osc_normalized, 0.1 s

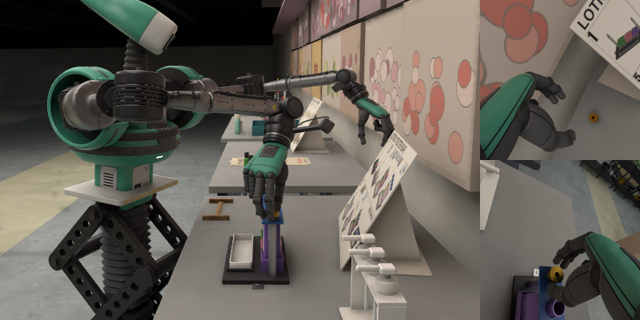R 498 -205 1005, 0 0 -100, -6 -100 0, 31, tips 15 24 124, 23 70 126, 6 70 125, -10 39 65, -22 40 58. L 582 451 1064, 0 0 -100, -98 22 0, 52, tips 15 -13 124, 24 -80 125, 7 -81 125, -10 -40 66, -22 -39 60. Base. Camera 880 -1198 1297, -41 90 -17, 91 41 -1

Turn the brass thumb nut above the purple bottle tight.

[0.000, 0.000, 0.025, 0.000, 0.000, 0.306, 0.35, 0.000, 0.000, 0.000, 0.000, 0.000, 0.000, 0.000, 0.000, 0.000, 0.000, 0.000, 0.000, 0.000, 0.000, 0.000, 0.000, 0.000, 0.000, 0.000, 0.000, 0.000, -0.10, 0.000, 0.000, 0.000, 0.000, 0.000, 0.000, 0.000, 0.000, 0.000, 0.000, 0.000, 0.000, 0.000, 0.000, 0.000, 0.000, 0.000, 0.000]
